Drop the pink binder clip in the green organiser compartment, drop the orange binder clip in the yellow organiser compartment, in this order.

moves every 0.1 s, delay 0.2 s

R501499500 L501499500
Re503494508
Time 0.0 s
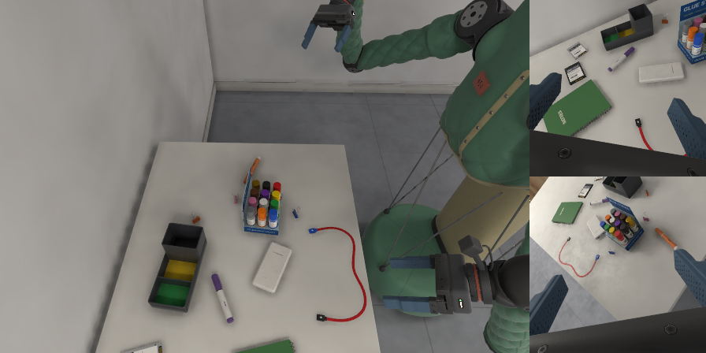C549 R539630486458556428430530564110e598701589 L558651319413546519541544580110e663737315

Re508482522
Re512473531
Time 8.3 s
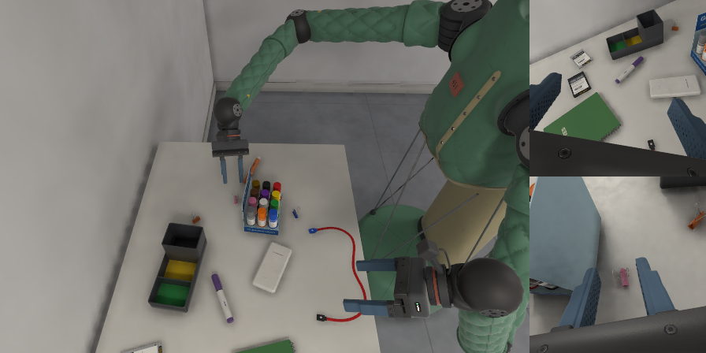C549 R474706417507572431400501490038e532653565 L540652317413546519541543580110e647737314

hold
hold
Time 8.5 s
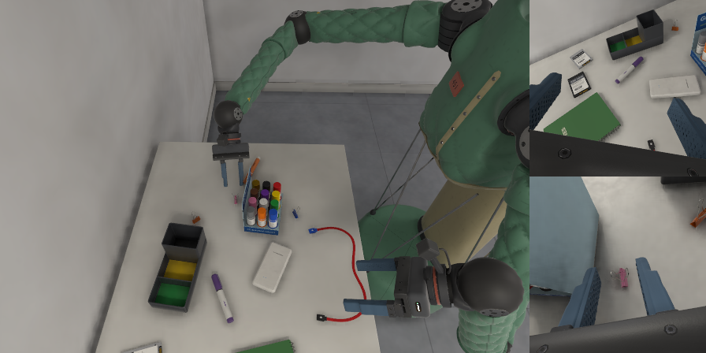C549 R474706417507572431400500490038e532653565 L541651317413546519541544580110e647737314

hold
R501497502
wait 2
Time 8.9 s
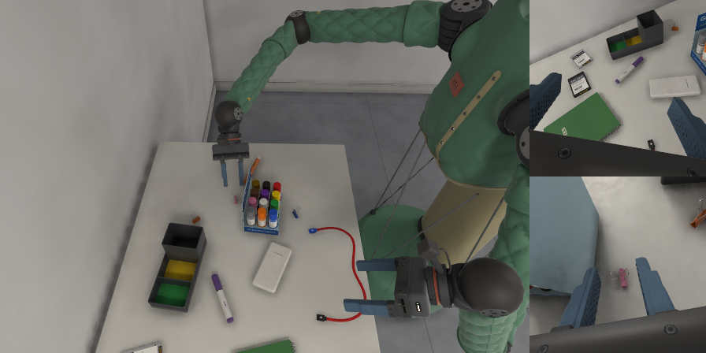C549 R474706417507572431400500490038e532653565 L540652317413546519541543580110e647737314

R501498501
hold
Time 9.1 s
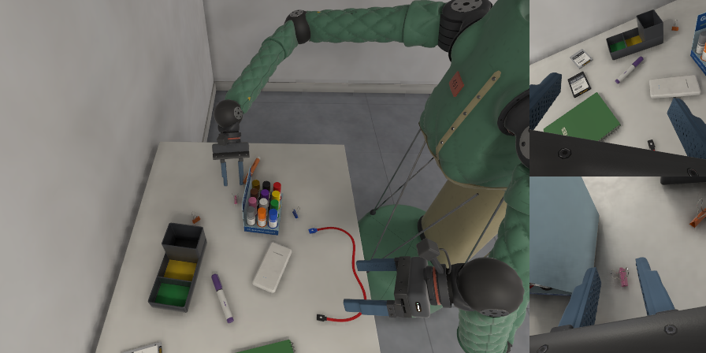C549 R474706417507572431400500490038e532653565 L540651317413546519541543580110e647737314

hold
R501508498
R502518495500501500500
R502526493
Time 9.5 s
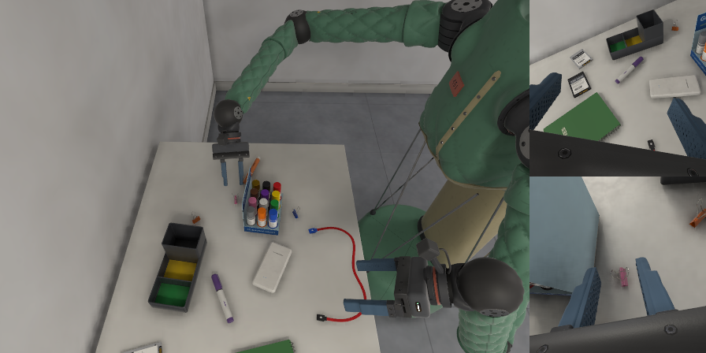C549 R475708416507572431400500490038e532654565 L541651317413546519541544580110e647737314

R501526493500501501500
R502522494
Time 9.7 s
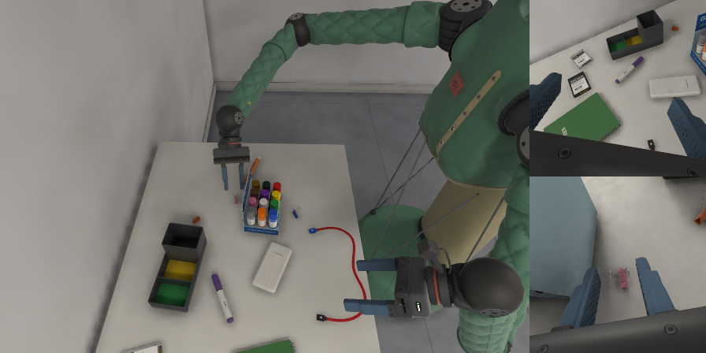C549 R475713415506572431400500491038e532657563 L540652317413546519541543580110e647737314

R502516495
R501507498
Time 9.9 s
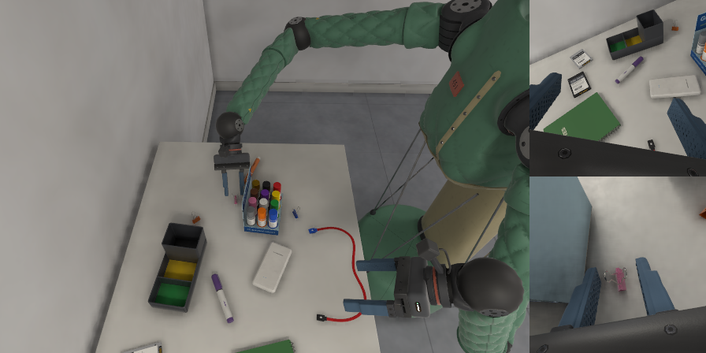C549 R475718414506572431400500491038e532660561 L540652317413546519541543580110e647737314

hold
hold
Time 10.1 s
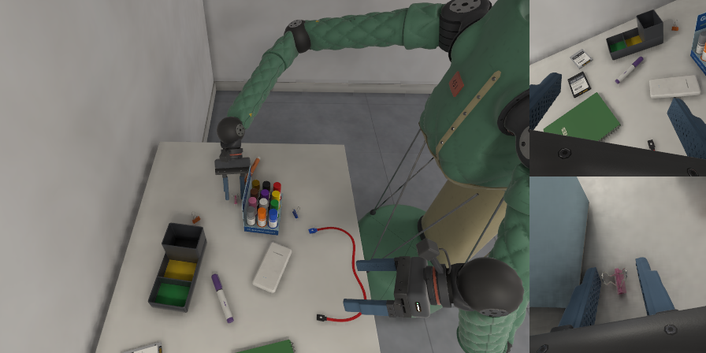C549 R475720413506572431400500491038e532661560 L540651317413546519541543580110e647737314

R501498502500500500462
hold
hold
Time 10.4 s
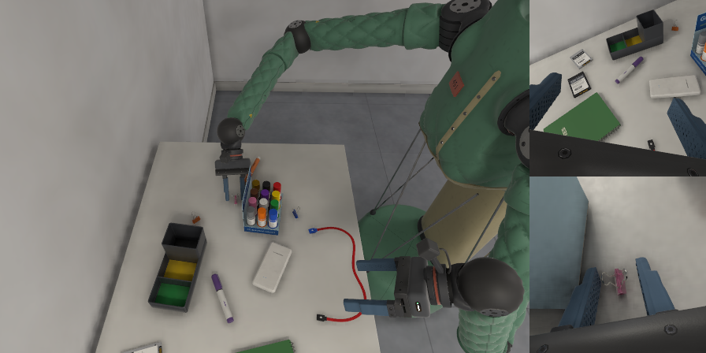C549 R475720413506572431400500491038e532661560 L540651317413546519541543580110e647737314

hold
hold
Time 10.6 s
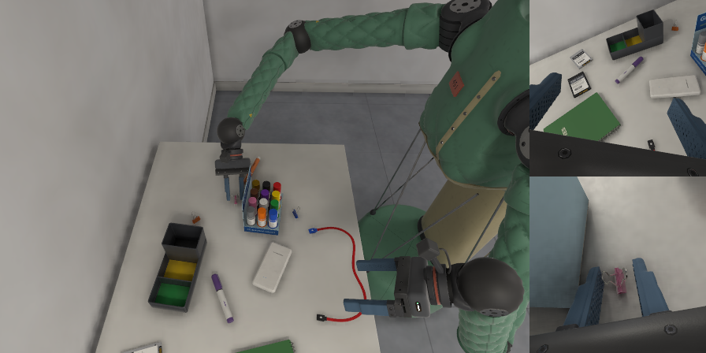C549 R475720413506572431400500491010e532661561 L540651317413546519541543580110e647737314

hold
hold
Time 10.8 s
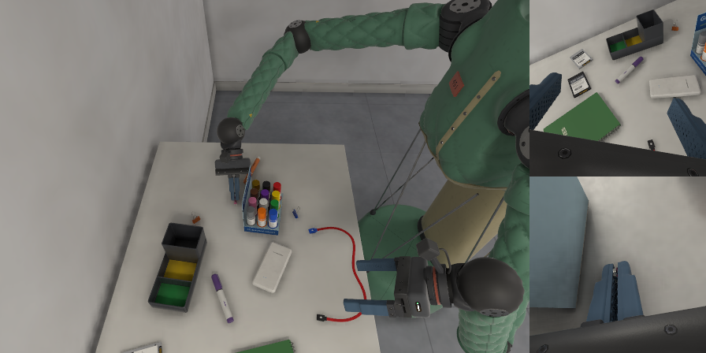C549 R475720413506572431400500491003e532661561 L540651317413546519541543580110e647737314

hold
R496488503
R491477504
